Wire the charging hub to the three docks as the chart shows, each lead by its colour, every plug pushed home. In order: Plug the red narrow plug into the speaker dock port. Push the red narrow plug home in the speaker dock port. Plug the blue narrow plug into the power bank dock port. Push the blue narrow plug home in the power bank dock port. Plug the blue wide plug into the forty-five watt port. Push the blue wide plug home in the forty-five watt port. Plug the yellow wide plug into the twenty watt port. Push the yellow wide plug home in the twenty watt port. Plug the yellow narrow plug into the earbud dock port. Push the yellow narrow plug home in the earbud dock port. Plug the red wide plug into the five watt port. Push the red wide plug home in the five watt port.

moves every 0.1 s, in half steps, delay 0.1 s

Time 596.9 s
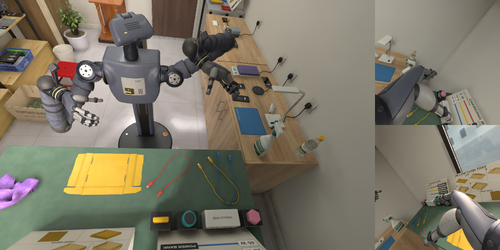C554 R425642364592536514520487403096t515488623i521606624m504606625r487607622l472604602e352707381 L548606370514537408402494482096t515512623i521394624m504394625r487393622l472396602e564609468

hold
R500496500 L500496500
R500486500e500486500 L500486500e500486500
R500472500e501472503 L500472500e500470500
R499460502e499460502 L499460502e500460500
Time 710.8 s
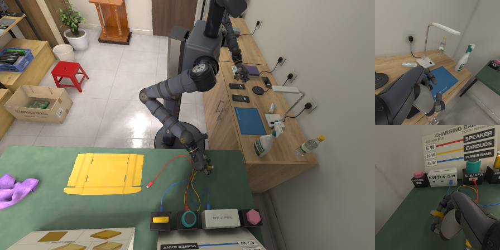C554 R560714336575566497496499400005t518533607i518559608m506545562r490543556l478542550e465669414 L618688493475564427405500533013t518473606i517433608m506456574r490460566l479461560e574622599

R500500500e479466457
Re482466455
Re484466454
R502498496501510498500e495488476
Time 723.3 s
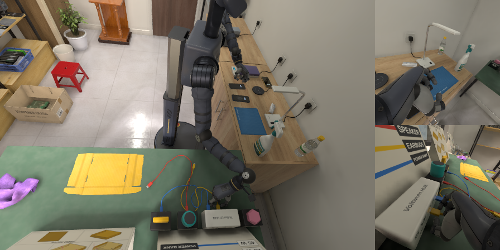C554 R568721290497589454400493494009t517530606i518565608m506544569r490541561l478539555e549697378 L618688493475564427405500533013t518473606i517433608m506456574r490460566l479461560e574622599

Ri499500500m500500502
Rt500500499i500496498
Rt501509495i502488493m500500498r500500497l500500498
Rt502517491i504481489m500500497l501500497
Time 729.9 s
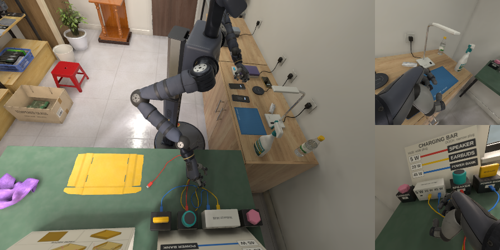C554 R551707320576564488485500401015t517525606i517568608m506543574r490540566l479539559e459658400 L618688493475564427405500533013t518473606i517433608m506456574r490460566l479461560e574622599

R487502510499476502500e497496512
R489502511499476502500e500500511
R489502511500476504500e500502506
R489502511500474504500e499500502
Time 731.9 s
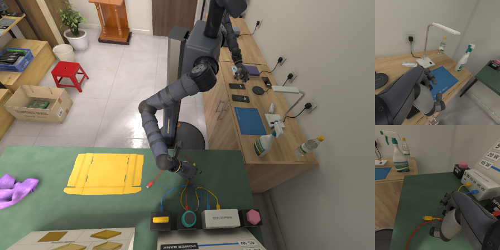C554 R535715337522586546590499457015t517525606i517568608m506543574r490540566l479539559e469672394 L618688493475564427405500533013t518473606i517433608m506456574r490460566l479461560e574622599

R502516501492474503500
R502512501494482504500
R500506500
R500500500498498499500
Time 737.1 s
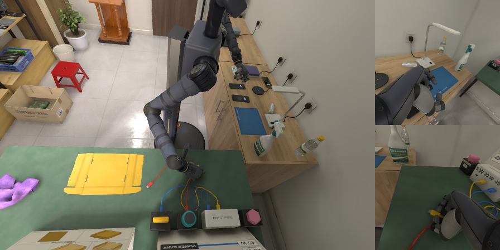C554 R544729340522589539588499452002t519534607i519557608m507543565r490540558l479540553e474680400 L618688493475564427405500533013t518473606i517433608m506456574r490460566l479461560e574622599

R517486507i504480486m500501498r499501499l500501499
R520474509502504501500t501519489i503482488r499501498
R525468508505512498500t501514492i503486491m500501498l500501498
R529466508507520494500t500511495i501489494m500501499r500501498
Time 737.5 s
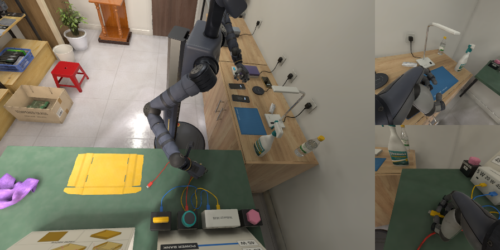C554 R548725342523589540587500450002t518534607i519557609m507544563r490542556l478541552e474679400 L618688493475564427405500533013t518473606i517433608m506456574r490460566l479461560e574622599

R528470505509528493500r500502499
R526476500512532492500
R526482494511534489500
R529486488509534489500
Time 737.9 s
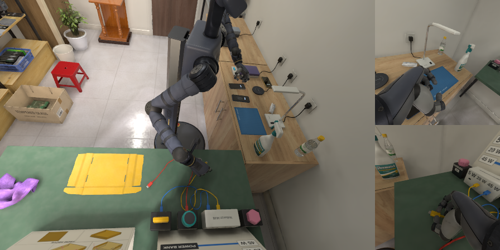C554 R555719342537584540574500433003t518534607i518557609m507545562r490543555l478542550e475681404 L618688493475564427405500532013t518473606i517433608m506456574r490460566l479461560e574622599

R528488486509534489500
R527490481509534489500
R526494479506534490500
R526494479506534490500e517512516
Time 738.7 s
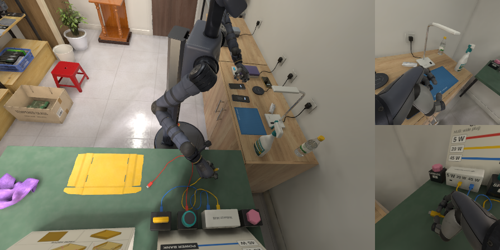C554 R568715333566572521530500405003t517534607i518557609m507545562r490543555l478542550e482687412 L618688493475564427405500532013t518473606i517433608m506456574r490460566l479461560e574622599

R525500476502536490500t501511494i502489493e529520514
R527498477501538492500e542528520
R529498477499536493500e555532523
R529498477499536493500t502513494i503487492e565534525
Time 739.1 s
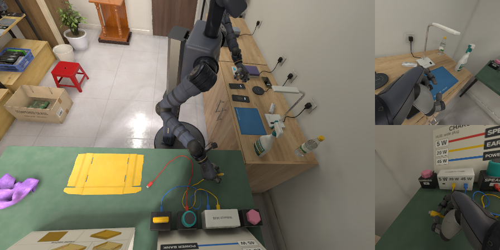C554 R574715327574567502503500400003t517534607i518557609m507545562r490543555l478542551e488691414 L618688493475564427405500532013t518473606i517433608m506456574r490460566l479461560e574622599

R529498477500538496500t502511494i503488493e574534525
R531498478499538497500t502512494e582532521
R531498478499536497500i501487492e585528519
R531498478499536497500t502515492i498486491e587524515
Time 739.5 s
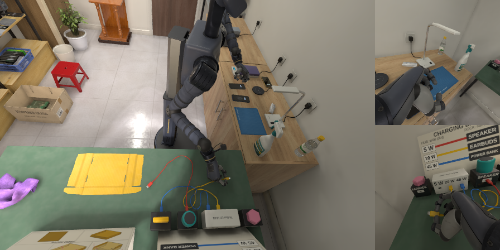C554 R581714321575564481475500403002t518534607i524556609m507545562r490543555l478542551e503698419 L618688493475564427405500532013t518473606i517433608m506456574r490460566l479461560e574622599

R533498479500538500500t502517490i498484489e588520509
R533496479499538502500t503519489i502482487e585516503
R535496480499538502500t504521487i505481485e582512495
R536496482501538503500t504522486i504480484e575508486
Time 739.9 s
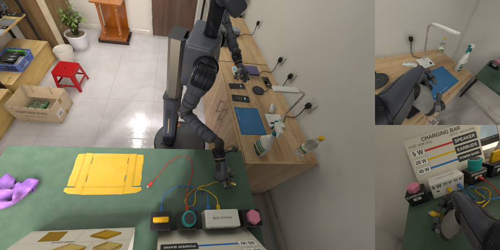C554 R587714316567563461449500414002t517534607i519557609m507545562r490543555l478542551e522703421 L618688493475564427405500532013t518473606i517433608m506456574r490460566l479461560e574622599

R535496484503536503500e568504477
R535496484503536503500t503520488i504481486e564502466
R537496485503536503500t502517490i503484488l501500500e560502456
R538494488504536506500t502514492i502486490e558498449
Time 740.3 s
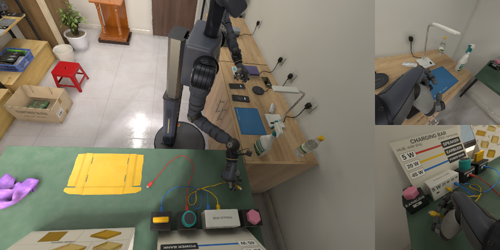C554 R595713312552566446428501431002t518534607i519557609m507545562r490543555l478542551e537704417 L618688493475564427405500532013t518473606i517433608m506456574r490460566l479461560e574622599

R538492492507536505500t502511494i502489493e558494444
R535492499507536505500e556490445
R530494512507536505500i500489492e551488452
R522494525507536503500e549486466
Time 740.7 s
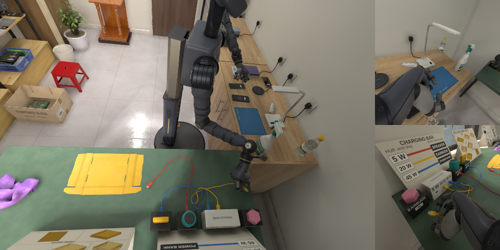C554 R602712311533570436411500454002t518534607i522556609m507545562r490543555l478542551e549703405 L618688493475564427405500532013t518473606i517433608m506456574r490460566l479461560e574622599

R512494533508536501500t502514493i498487491e552486489
R504500532510536502500t503517490i495486489e555484504
R503510519510534502500t504514492i497487491
R503516503508530501500t504516491i502485490
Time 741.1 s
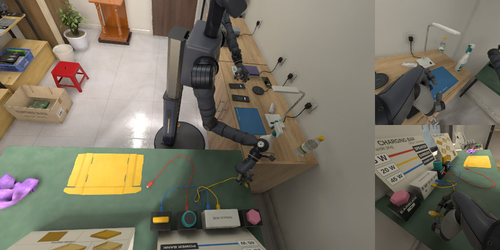C554 R603711317514574434402500479002t517534607i520557609m507545562r490543555l478542551e560700402 L618688493475564427405500533013t518473606i517433608m506456574r490460566l479461560e574622599

R502516496506520500500t503513493i501488492
R500510494504512502500t502511494i502490494
hold
Ri498489493
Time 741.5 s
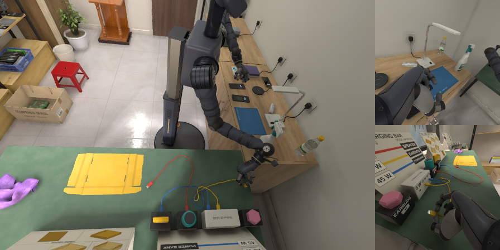C554 R604714316504576435400500493002t518534607i522556609m507545562r490543555l478542551e568697400 L618688493475564427405500532013t518473606i517433608m506456574r490460566l479461560e574622599

hold
hold
Ri502490494
hold
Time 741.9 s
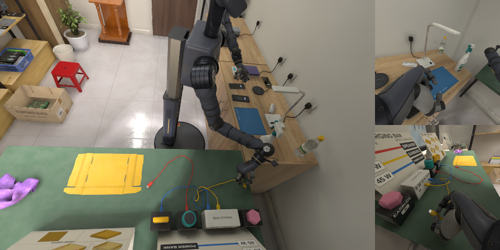C554 R603714316504576436400500493003t519533607i519556609m507545562r490543555l478542551e568696400 L618688493475564427405500532013t518473606i517433608m506456574r490460566l479461560e574622599

R500504494504500500500
R499516478511500500500
R495532459517500501500
R494552448525500502500
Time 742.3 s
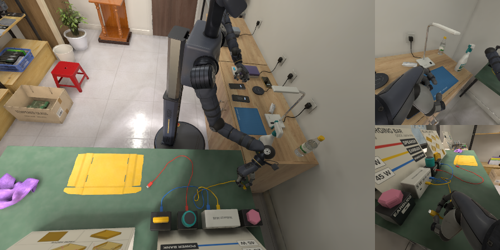C554 R603718312504581441400500493002t519533607i520556609m507545562r490543555l478542551e570695396 L618688493475564427405500532013t518473606i517433608m506456574r490460566l479461560e574622599

R496558453525500502500t502512493i501489493
R498550473519500501500t502514492i501487492m500500501
R499532493513500501500t502517490i502485490
hold
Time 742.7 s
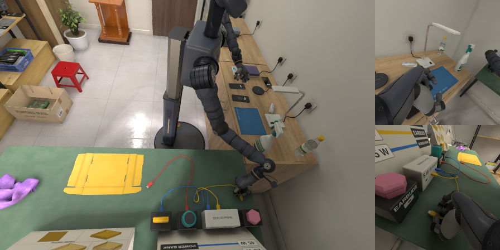C554 R603728306502588453400499494002t519533607i520556609m507545563r490543555l478542551e573692389 L618688493475564427405500532013t518473606i517433608m506456574r490460566l479461560e574622599

Rt502516491i501485490
R499508502t502518489i502483488
Rt503520487i503482487
Rt503522486i504480486
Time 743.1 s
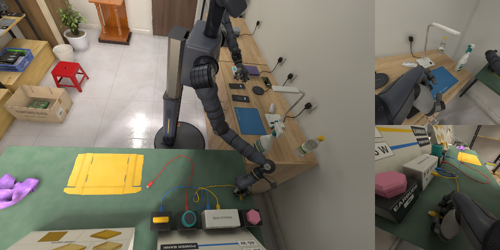C554 R602728306503589454400499493003t519533607i519556609m507545563r490543555l478542551e573692389 L618688493475564427405500532013t518473606i517433608m506456574r490460566l479461560e574622599

Rt501514492i502487492
Rt500503499i501498499
Rt500499500i500501500
Rt499497500i499503500
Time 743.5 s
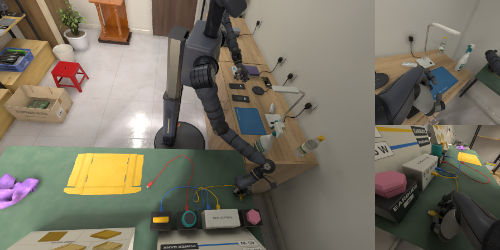C554 R602728306503589454400499493003t520533607i520556609m507545563r490543555l478542551e573692389 L618688493475564427405500533013t518473606i517433608m506456574r490460566l479461560e574622599

Rt499495501i499504500
Rt499493500i499509500m500499502r500499501l500499501
Rt499492499i499510499m500499505r500499502
Rt498493499i499507499m500498507r500498506l501498505
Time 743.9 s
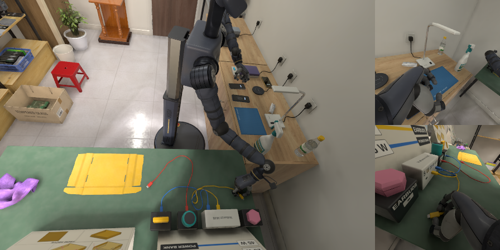C554 R602729306502589455400499493012t519527607i518564608m507544564r490543556l478541551e573692389 L618688493475564427405500533013t518473606i517433607m506456574r490460566l479461560e574622599

Rt498498500m500499507r500499504l500499503
Rt499502500m500500506r500499506l501499506
Rt500503499r500499505
Rt500503500l501499504
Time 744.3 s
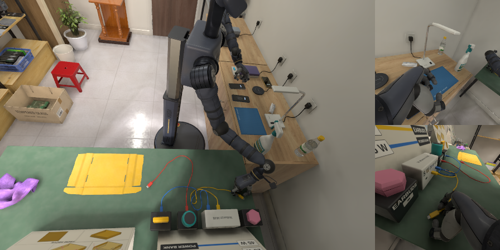C554 R602729306502589454400499493017t517524606i518568607m507543573r490541563l479539557e573692389 L618688493475564427405500533013t518473606i517433608m506456574r490460566l479461560e574622599

hold
Rr500500501
R500496500
R500486500
R503478503t500499500
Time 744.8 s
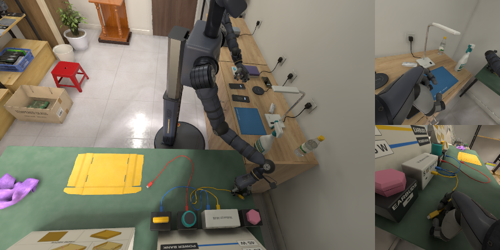C554 R602729306502589454400499493015t517526606i518568607m507544574r490540566l479539560e573692389 L618688493475564427405500532013t518473606i517433607m506456574r490460566l479461560e574622599

R506476516
R509480521
R505488513500500500500
hold
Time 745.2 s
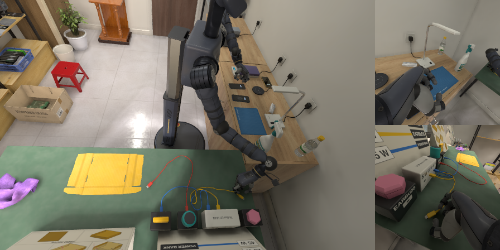C554 R604724309503589454400499493016t517526606i518568607m507544574r490540566l479539560e574692391 L618688493475564427405500532013t518473606i517433608m506456574r490460566l479461560e574622599

hold
hold
hold
R498500499500492500500
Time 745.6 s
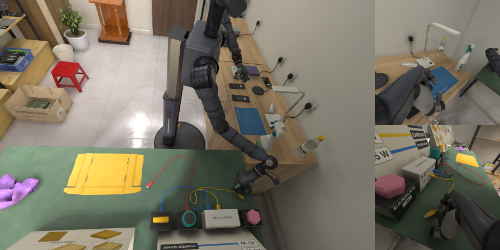C554 R604724309503589455400500493016t517526606i518568607m507544574r490540566l479539560e574692391 L618688493475564427405500533013t518473606i517433608m506456574r490460566l479461560e574622599

R498500499500484500500
R496502498500476500500
R497502497500470500500
R495502496500466500500
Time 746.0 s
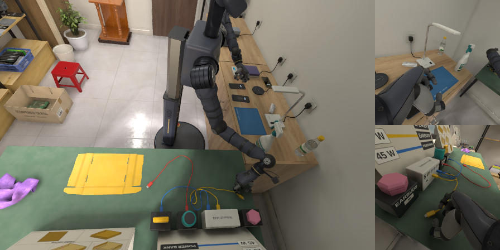C554 R604724309508589455402499482016t517526606i518568607m507544574r490540566l479539560e570694393 L618688493475564427405500533013t518473606i517433608m506456574r490460566l479461560e574622599

R494502498500466500500
R494502498500466500500e449520502
R495502496500466500500e441518490
R495502496500466500500e434516481
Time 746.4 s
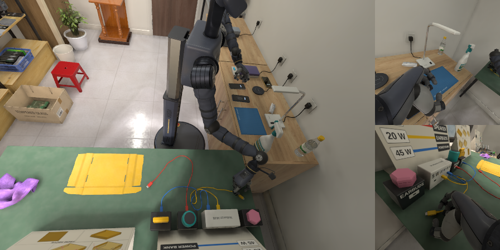C554 R603724309519589459409499458016t517526606i518568607m507544574r490540566l479539560e561699394 L618688493475564427405500533013t518473606i517433608m506456574r490460566l479461560e574622599

R495502496500466500500e430512475
R495502496501466498500e428508470
R495502496501466498500e430504471
R494502498500468500500
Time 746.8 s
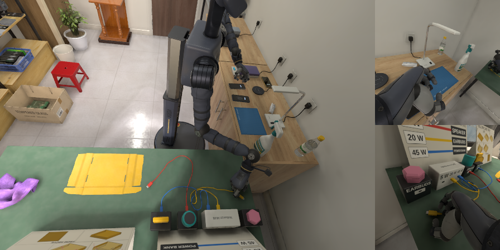C554 R603725308529589465423500436016t517526606i518569607m507544574r490540566l479539560e546701389 L618688493475564427405500533013t518473606i517433608m506456574r490460566l479461560e574622599

R496502498500470500500
R497500497500478500500e463498489
R499500497500486500500
hold
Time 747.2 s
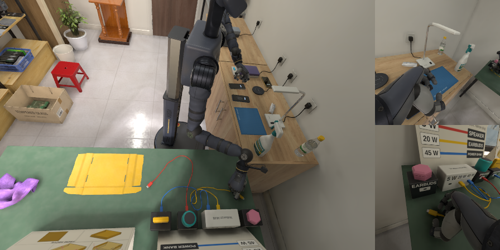C554 R602725308535589472439499421016t517526606i518569607m507544574r490540566l479539560e535702386 L618688493475564427405500533013t518473606i517433608m506456574r490460566l479461560e574622599

hold
hold
R503508493500498500500
R506516485
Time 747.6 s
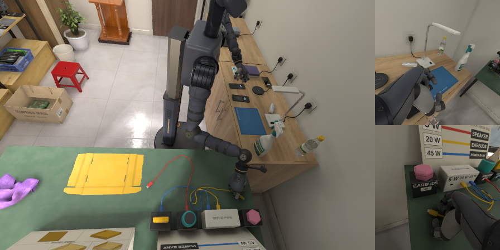C554 R602725307536589473441499419016t517526606i518569607m507544574r490540566l479539560e534701385 L618688493475564427405500532013t518473606i517433608m506456574r490460566l479461560e574622599

R505522487
R502522494
R500514500
hold
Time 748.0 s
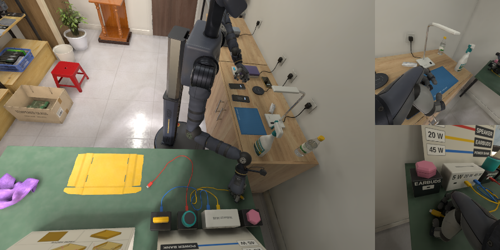C554 R603729305537589473442499419015t517526606i518569607m507544574r490540566l479539560e535701384 L618688493475564427405500533013t518473606i517433608m506456574r490460566l479461560e574622599

hold
hold
Rt499504501i500496501
hold
Ri500495500
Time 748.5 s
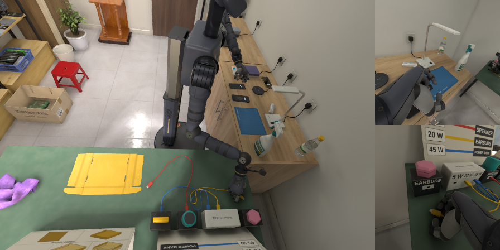C554 R603729305537589473442500419014t518526606i518568608m507544574r490540566l479539560e535701385 L618688493475564427405500532013t518473606i517433608m506456574r490460566l479461560e574622599

Rt499503500i500495500
Ri500495500
Rt499502500i500495500
Rt499502500i500495500
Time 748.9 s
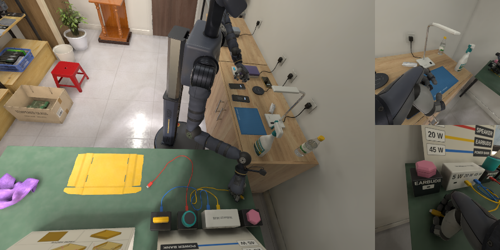C554 R603729305537589473442499419007t518531606i518561608m507544574r490540566l479539560e535701385 L618688493475564427405500532013t518473606i517433608m506456574r490460566l479461560e574622599

Rt500503500i501495500
Rt499504500i500497500
Rt500506497i501494496m500500499r500500499l500500499
Rt501513493i503487492m500500497r500500497l500500497
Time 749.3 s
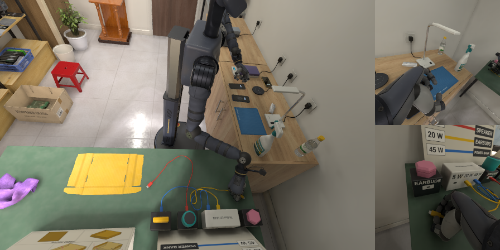C554 R603729305537589473442499419003t518533606i518557608m507544574r490540566l479539560e535701385 L618688493475564427405500533013t518473606i517433608m506456574r490460566l479461560e574622599

Rt502519489i504482487l501500497
Rm500500497r500500497
Rt502520488i505480487m500500497r500500497l501501497
Ri504480487m500500497
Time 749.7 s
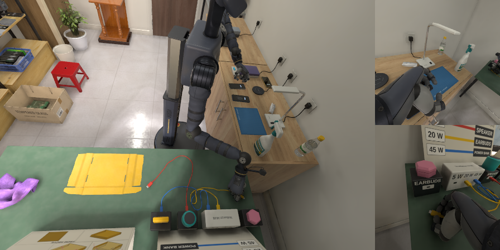C554 R603729305537589473442499419002t519534606i519557608m507544571r490540563l479539557e535701385 L618688493475564427405500533013t518473606i517433608m506456574r490460566l479461560e574622599

Rm500500497r500500497l500500498
Rm500500497r500501497l500500498
hold
R500502500m500500497r500501498l500501498
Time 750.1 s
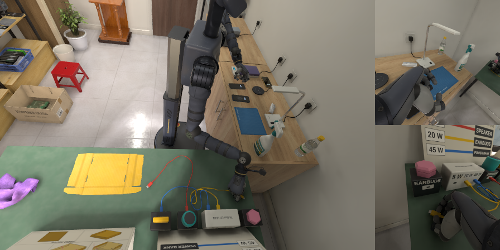C554 R603729305537589473442499419002t519534607i519557608m507544567r490540559l479539554e535701385 L618688493475564427405500533013t518473606i517433607m506456574r490460566l479461560e574622599

R500496500501502498500
R500488500501514498500
R502480501500530500500t500516490i503484489m500501498r499501498l500501499
R502480501500536500500t500512493i502487492
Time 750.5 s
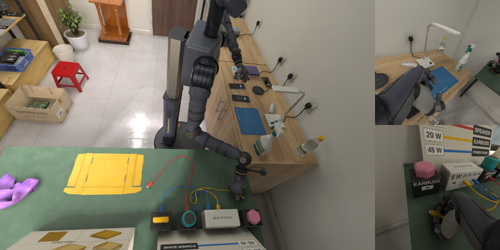C554 R603728305536589472438500421002t519534607i519557609m507544564r490541557l479540552e536701385 L618688493475564427405500533013t518473606i517433608m506456574r490460566l479461560e574622599

R503480499500538500500t500510494i502489493l500501499
R503480497500538500500t500509495i501490493r500502499l500501499e556488491
R505482493499536502500t500510495i500489493
R504484491499536502500t501509496i501490494r500501500
